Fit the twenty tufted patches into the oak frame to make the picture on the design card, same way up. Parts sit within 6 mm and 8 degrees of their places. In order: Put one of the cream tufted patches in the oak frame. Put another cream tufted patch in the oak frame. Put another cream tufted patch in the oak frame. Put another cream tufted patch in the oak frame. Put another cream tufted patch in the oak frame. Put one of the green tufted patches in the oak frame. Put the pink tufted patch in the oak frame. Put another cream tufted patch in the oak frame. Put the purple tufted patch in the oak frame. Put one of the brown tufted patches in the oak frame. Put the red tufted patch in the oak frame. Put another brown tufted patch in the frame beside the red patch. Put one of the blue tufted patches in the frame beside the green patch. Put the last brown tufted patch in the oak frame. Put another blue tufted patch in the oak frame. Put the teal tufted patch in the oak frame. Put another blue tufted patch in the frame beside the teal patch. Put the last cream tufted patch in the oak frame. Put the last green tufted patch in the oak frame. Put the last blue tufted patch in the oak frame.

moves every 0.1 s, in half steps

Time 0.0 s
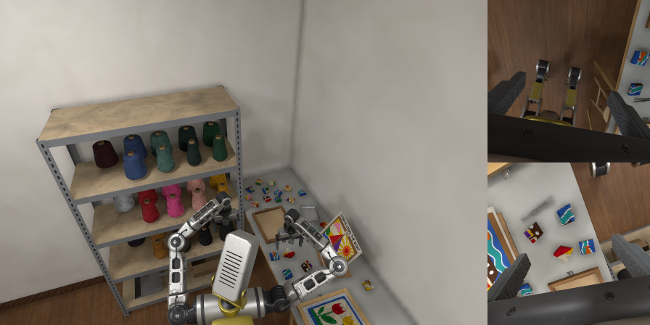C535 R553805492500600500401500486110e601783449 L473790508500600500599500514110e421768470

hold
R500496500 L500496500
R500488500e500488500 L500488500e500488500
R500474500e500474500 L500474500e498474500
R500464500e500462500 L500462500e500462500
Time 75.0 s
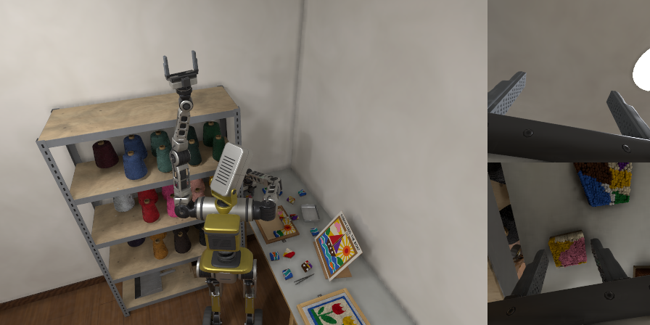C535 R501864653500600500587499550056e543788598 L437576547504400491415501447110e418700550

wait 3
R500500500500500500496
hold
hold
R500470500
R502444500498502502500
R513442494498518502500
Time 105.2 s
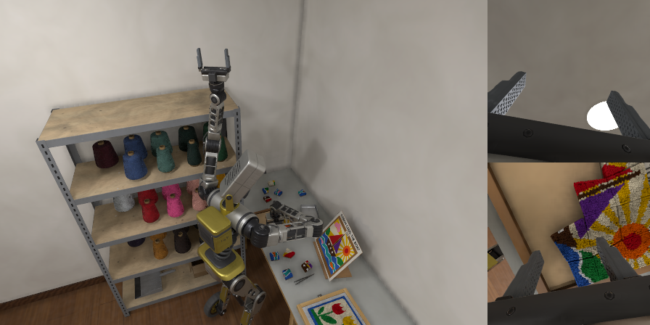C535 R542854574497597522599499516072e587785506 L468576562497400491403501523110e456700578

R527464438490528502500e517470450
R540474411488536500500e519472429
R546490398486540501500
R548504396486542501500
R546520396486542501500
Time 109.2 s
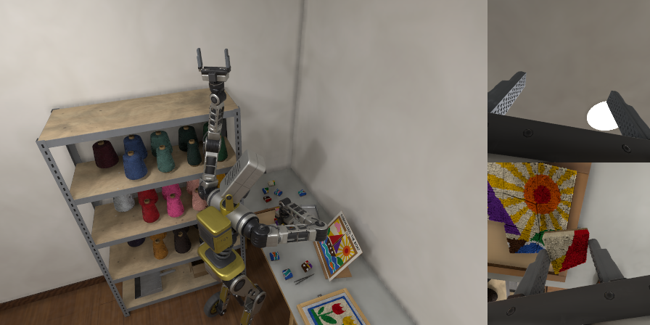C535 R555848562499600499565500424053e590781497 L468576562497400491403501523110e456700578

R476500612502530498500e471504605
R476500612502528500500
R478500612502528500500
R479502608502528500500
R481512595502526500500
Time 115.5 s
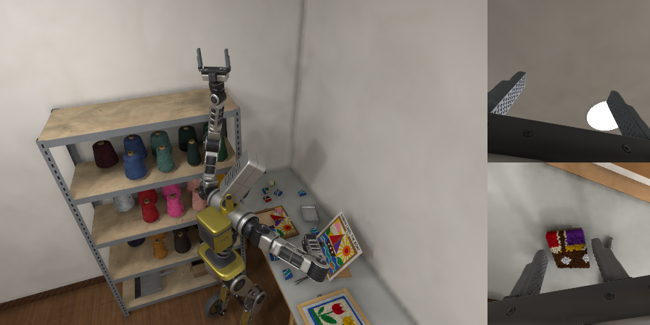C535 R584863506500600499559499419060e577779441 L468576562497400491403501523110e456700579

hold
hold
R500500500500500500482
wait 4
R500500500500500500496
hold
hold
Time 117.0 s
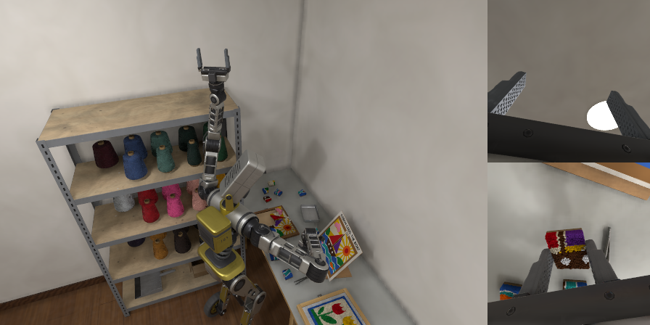C535 R582852509500600501558500418045e577777440 L468576562497400491403501523110e456700579

R453472588498506500500e552502582
R445486600500506500500e554504604
R442496602500506500500
R442500602500506500500
R440500603502506502500
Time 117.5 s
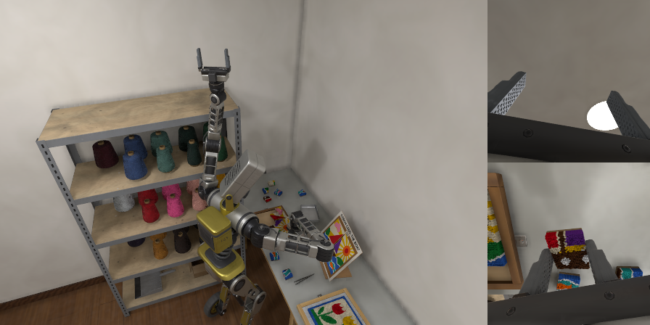C535 R568848536500600499553499415045e590779469 L468576562497400491403501523110e456700578

R440500605502506502500
R442500604500506500500e499508628
R442500604500508500500e489504624
R442500604502508500500
R442500602502506500500
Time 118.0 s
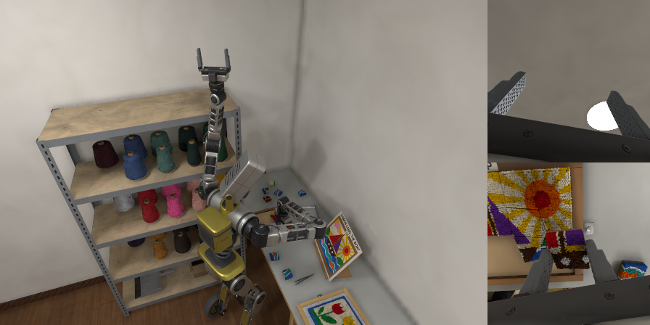C535 R552848565500600499547499412045e588782504 L468576563497400491403501523110e456700578

R443500600502504500500
R451512588502504500500
R461522572502504500500
R474526548502504500500
R486524525
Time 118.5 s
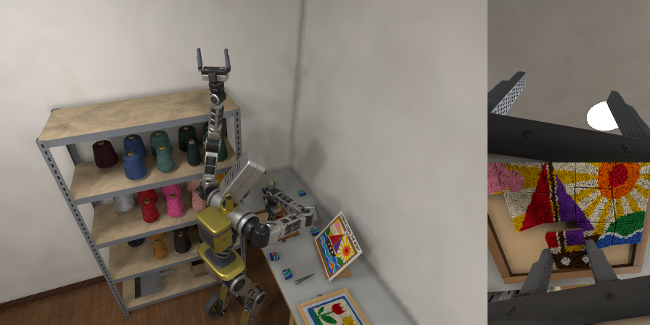C535 R539852587500600500543500410045e577786526 L468576563497400491403501523110e456700578

R496514511
hold
hold
hold
R502514498500502500500
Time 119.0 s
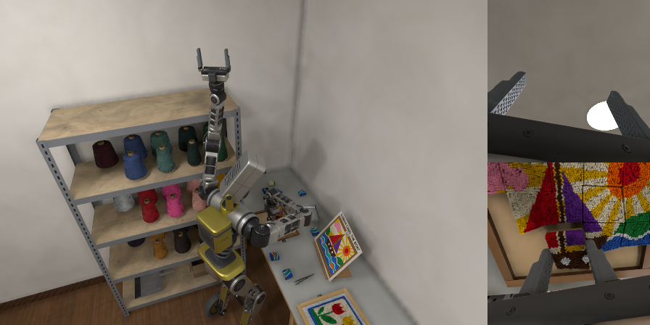C535 R539854588500600500543500410045e576787527 L468576562497400491403501523110e456700578

R504526499
R504524499
R502516500500500498500
R502514500491500494500
R504512499482500491500
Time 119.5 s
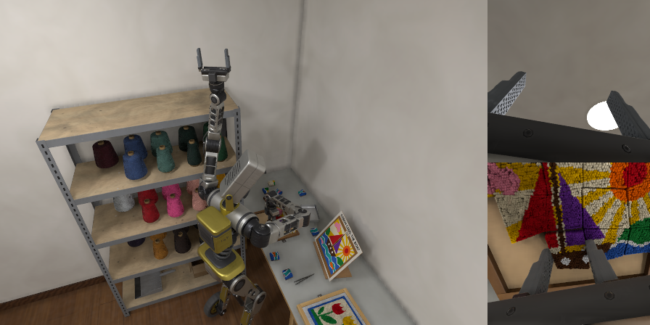C535 R539860588503600495542494409045e574790529 L468576562497400491403501523110e456700578

R504510497484500493500
R502506500493500495500
R500502500498500498500
hold
hold
R500500500500500500514
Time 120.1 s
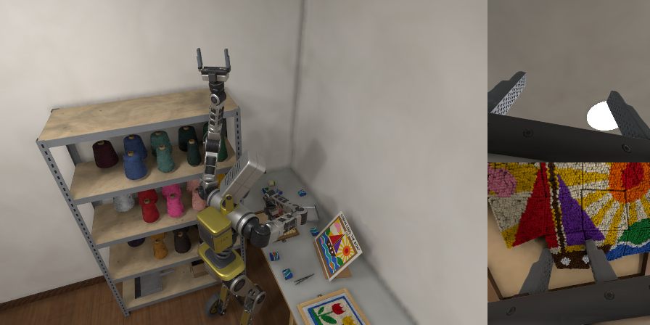C535 R540861588506599490542488410045e571790532 L468576562497400491403501523110e456700578

R500500500500500500510
hold
hold
hold
hold
R498480502511500506500
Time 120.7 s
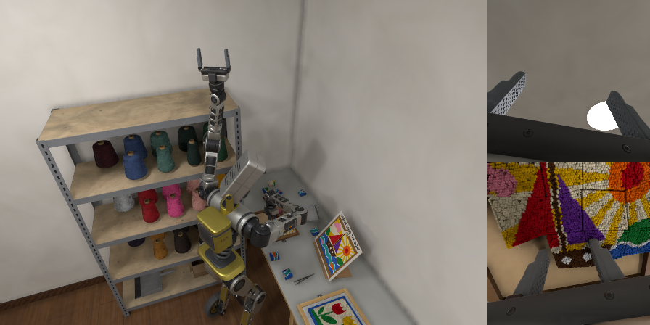C535 R540860588505599491542489410055e571790532 L468576563497400491403501523110e456700578

R497462505522498510511
R500460498518484507500
R501468486506464501500
R502468469502444498500
R503468453503430495500
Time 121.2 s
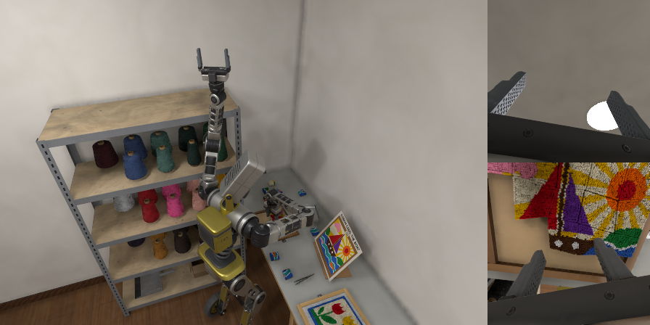C535 R540850583503600503569500428066e578785525 L468576563497400491403501523110e456700578

R501478441504424497500
R502490436504422497500e531476449
R502498435506422497500
R500500435506422499500
R500500435504422499500
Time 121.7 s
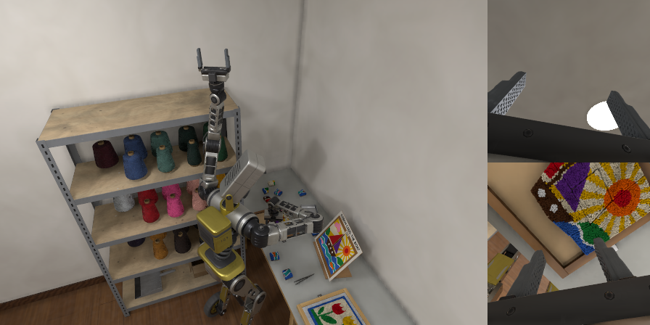C535 R540848565501600510600500495066e587779509 L468576562497400491403501523110e456700578

R500500435504422501500
R500500435504422501500
R500500433504422501500e514486430
R498506433505422503500e510486431
R498510435505422505500
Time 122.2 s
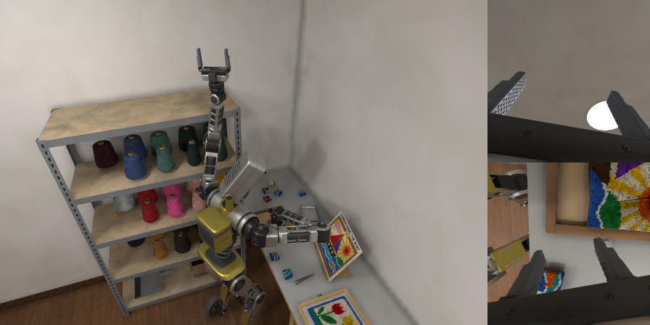C535 R540849547490599512576500565066e591776490 L468576562497400491403501523110e456700578

R498516435503422506500
R498520435503422504500
R498524435501420504500
R500526437501422506500
R500526443501430506500e496498466
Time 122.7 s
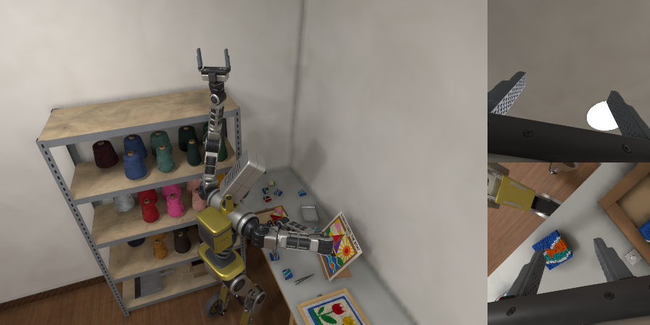C535 R539855529480598503513500599066e590777473 L468576563497400491403501523110e456700578

R499524453499442504500
R501520471498458502500
R501516486500472502500
R501510494
hold
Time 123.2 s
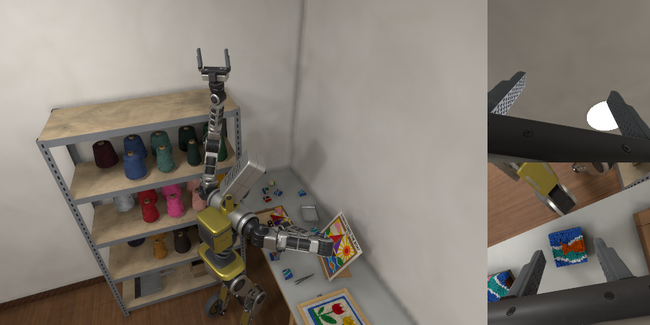C535 R539859523478597497483499599066e590778471 L468576562497400491403501523110e456700578

R500500500498500500500
hold
hold
R502512500502500498496
R502524498
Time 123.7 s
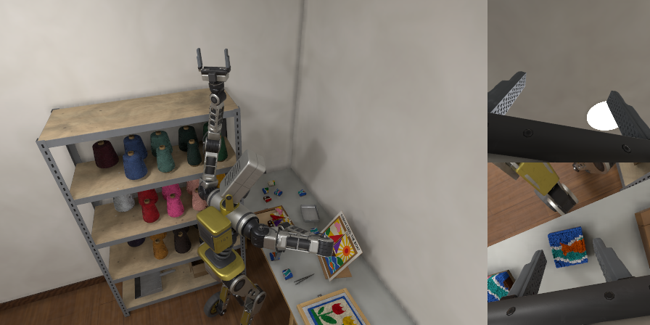C535 R540861523478598497483500599062e590778471 L468576562497400491403501523110e456700578

R500522498
R500514498
R500506500
R500502500
hold
R500500500500502500482
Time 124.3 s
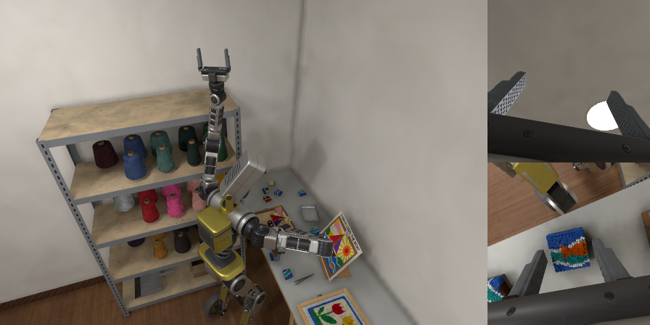C535 R540864523478598497483500599062e590780472 L468576562497400491403501523110e456700578

hold
hold
R500500500500498500495
hold
hold
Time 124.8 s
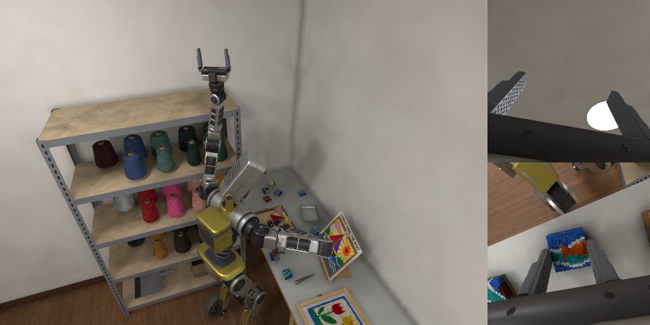C535 R540864523478598497483500599047e590780472 L468576562497400491403501523110e456700578

R500470500
R498444502
R497444515500498500500
R496454533498496500500e507472535
R496462564498492500500e510474573
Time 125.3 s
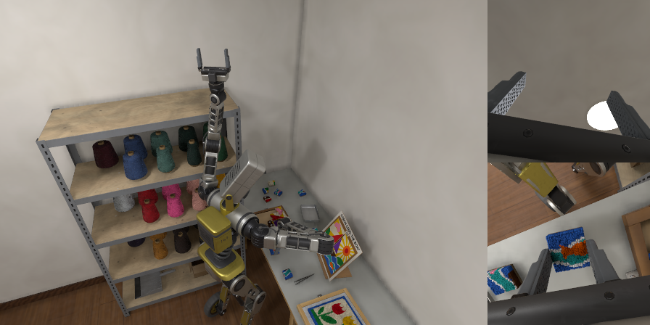C535 R539852527479598496482500598047e591774474 L468576562497400491403501523110e456700578

R492468591500488500500e505480601
R487482604500488500500e497492613
R485496606500488502500e488502608
R487514594502490502500
R492528575502492500500
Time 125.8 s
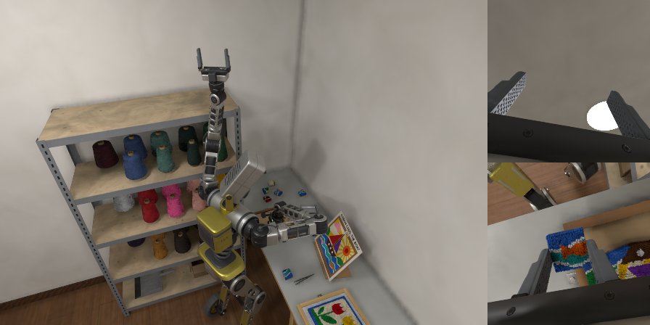C535 R536849553479597493471501596047e589773502 L468576563497400491403501523110e456700578

R497530549502494500500
R499526527502496500500
R500516510
hold
hold
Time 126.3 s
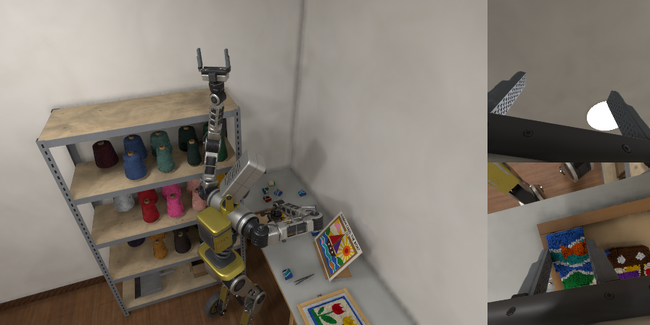C535 R535854561479598493468500595047e587777510 L468576562497400491403501523110e456700578

R502512500498498500500
R502524500
R502522500
R504516501
R504516499
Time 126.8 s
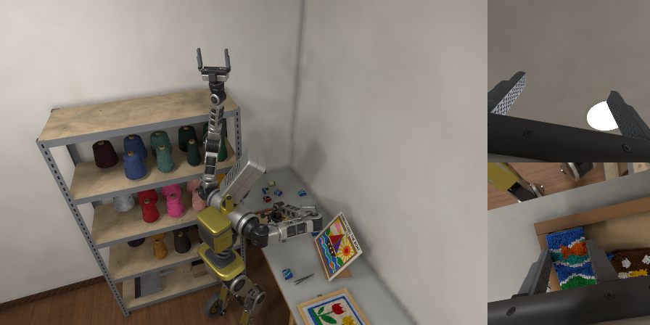C535 R536859561479597492467501594047e586779510 L468576562497400491403501523110e456700578

R504518497
R502514500
R502508500
hold
hold
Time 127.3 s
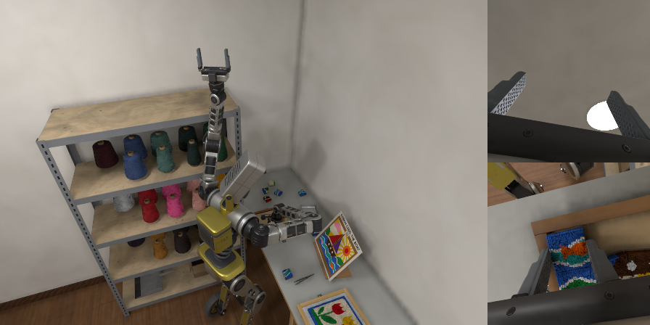C535 R536862561479597492467500595047e586781510 L468576562497400491403501523110e456700578

hold
R500502500500500498514
R500502500500500498510
R500500500
hold
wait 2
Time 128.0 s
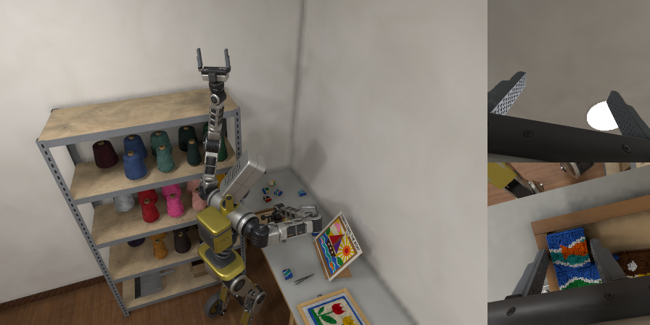C535 R536862561480598492467501595057e586781510 L468576562497400491403501523110e456700578

R500476500
R502452500502502502500
R514450497502508500500
R531458492501514496500
R560466485501524494500e515466448
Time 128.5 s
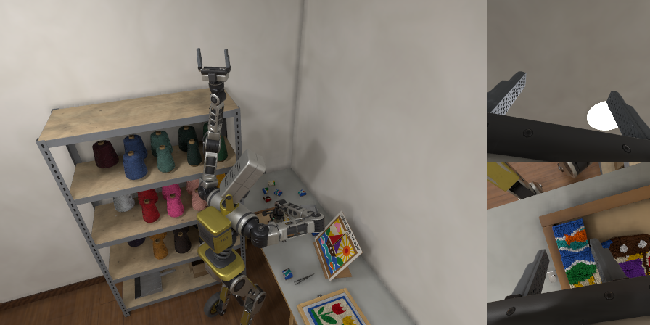C535 R540852560480598495473500596057e588775505 L468576562497400491403501523110e456700578

R587472478501532494500
R601484473501534492500
R607496472500534490500
R609500472500534490500
R609498472499534492500
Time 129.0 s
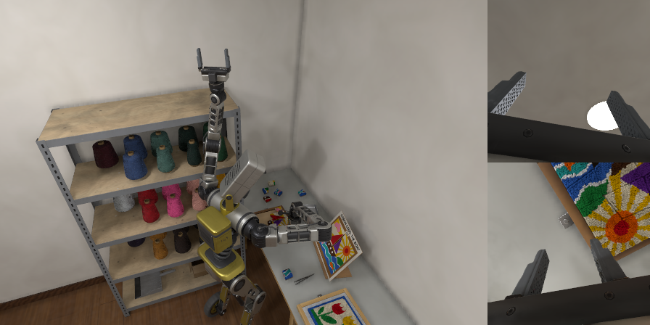C535 R567848553488599501505500600057e591770486 L468576562497400491403501523110e456700578

R607492472499534492500
R605484472498534490500e497486460
R605480472498534490500e496484468
R602480471496534491500
R593482473497530493500
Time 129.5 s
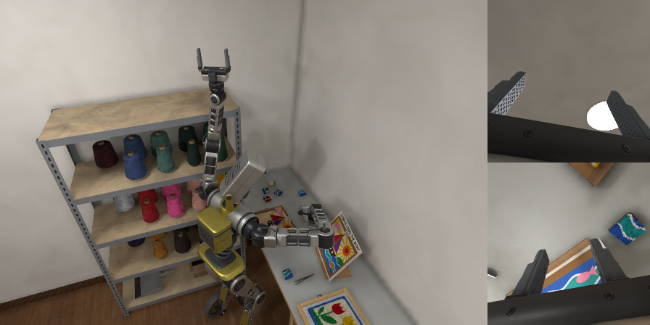C535 R597844544496600502537500593057e591768475 L468576563497400491403501523110e456701578

R578484479497524493500
R556488485497518494500
R535492491499512496500
R517496495500506498500
hold
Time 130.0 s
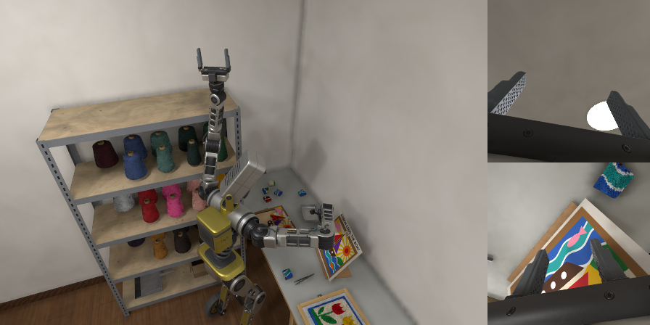C535 R610841541500600500551500586057e590768474 L468576562497400491403501523110e456701578

hold
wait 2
B500500501
B500500506
B500500514
B500500525
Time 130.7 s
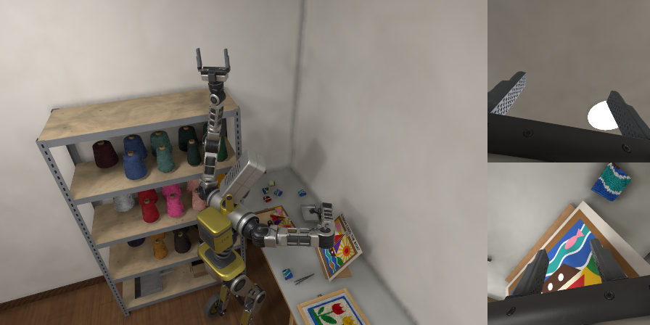C535 R610841543500600500549500587057e591768476 L467576562497400491402501521110e455701577

R498500502 B500500535
B500500545
R500500502 B500500553
B500500560
B500500566
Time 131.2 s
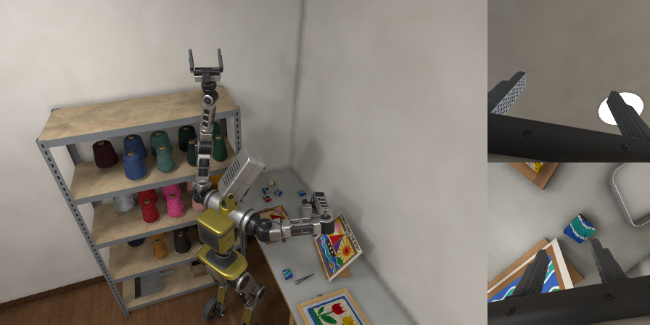C535 R603841569500600500533500594057e597768499 L459576561499400490400501503110e445701573

R498500500 B500500571
B500500575
L498500498 B500500577
B500500578
B500500577
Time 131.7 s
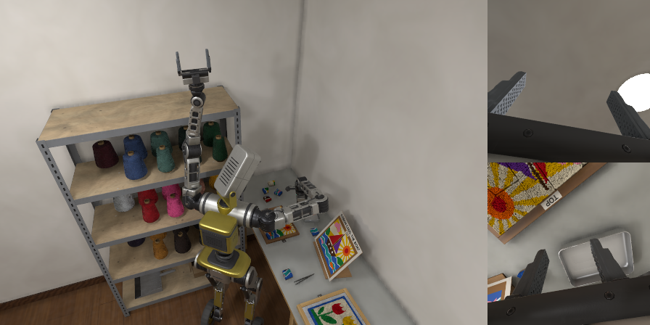C535 R582841604500600500504500600057e597768536 L447576556501400490403501474110e430700564

L500500500 B500500575
B500500571
B500500566
B500500560
B500500553
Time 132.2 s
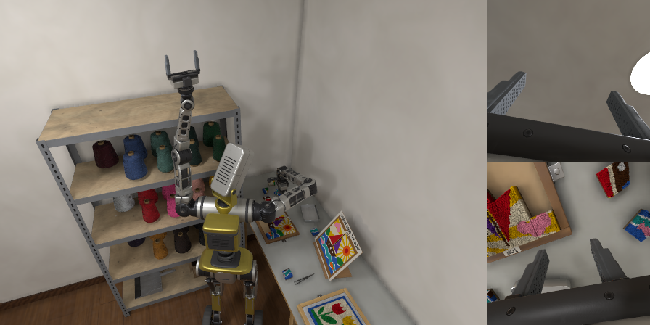C535 R555841631500600500478500597057e587768569 L437576548504400491414501449110e419700551

B500500545
B500500536
R502500500 B500500526
B500500516
R504500499 L502500502
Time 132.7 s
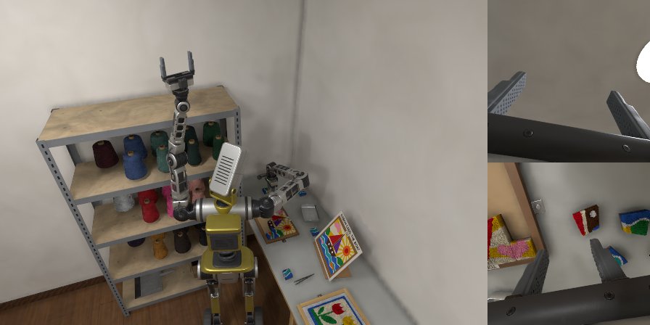C535 R541841641500600500465500594057e580768583 L434576543505400492421501439110e415700544

hold
hold
hold
hold
R493546518500508500508
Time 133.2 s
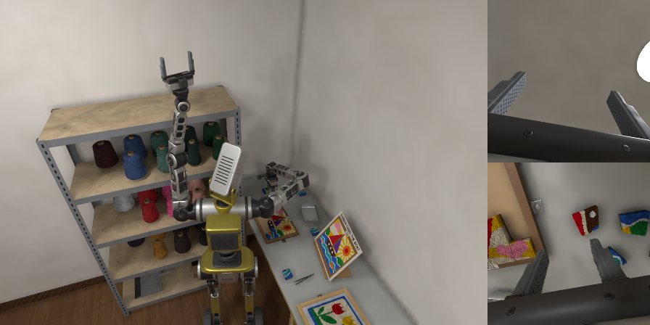C535 R541842641500600500466500594057e580768583 L434576544505400492421501439110e415701544

R488590533500514500500
R488590533500512500500
R491566526502510500500
R494534513
hold
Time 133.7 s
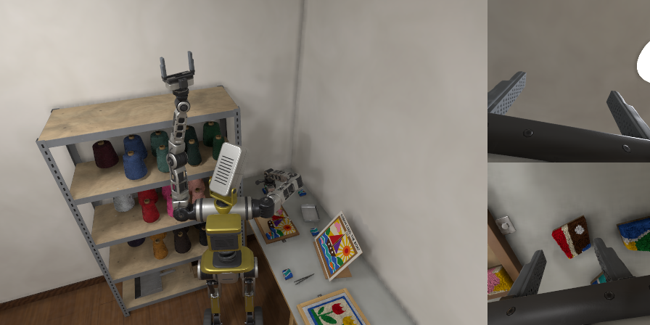C535 R538859647500600500475500597065e572776590 L434576544505400492421501439110e415701544

hold
R500500500
R498496500
R485470497
R468440492
R455416488
